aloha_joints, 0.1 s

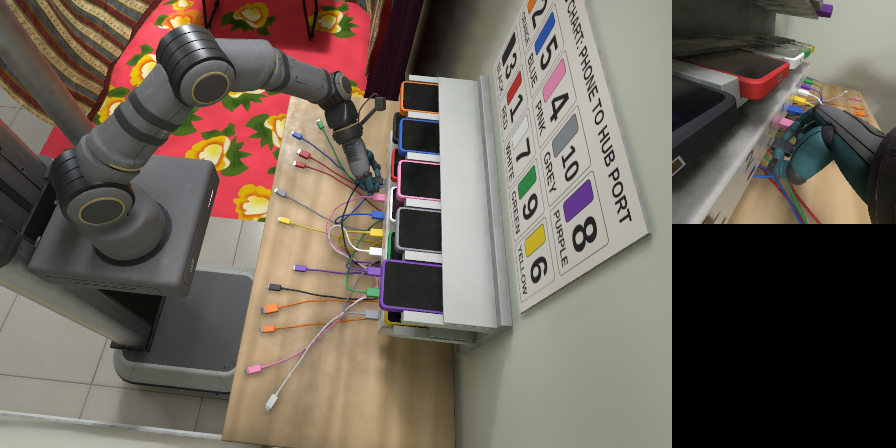R joints -34 47 7 87 118 -69 -1, 533 184 71, 59 -3 -81, -3 -100 2, 5, tips 15 26 90, 15 51 92, 5 37 53. Torso joints 528. Base. Camera 459 -325 832, -1 46 -89, 99 10 4
[-0.602, 0.823, 0.122, 1.511, 2.058, -1.210, -0.014, 0.07, 0.015, 0.026, 0.090, 0.015, 0.051, 0.092, 0.005, 0.037, 0.053, 0.528, 0.000, 0.000, 0.000]

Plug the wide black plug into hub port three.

[-0.598, 0.839, 0.121, 1.481, 2.059, -1.215, -0.029, 0.00, 0.017, 0.045, 0.081, 0.019, 0.033, 0.080, 0.005, 0.037, 0.053, 0.528, 0.000, 0.000, 0.000]
